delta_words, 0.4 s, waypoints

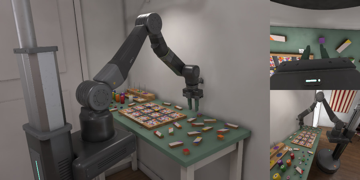R 320 428 1194, 7 100 6, 64 0 -77, 34. Base. Camera 478, -1 24 97, 100 6 0

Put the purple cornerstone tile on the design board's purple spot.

R right 32 down 7 near 12 ccw 1 tipleft 1 B500500500
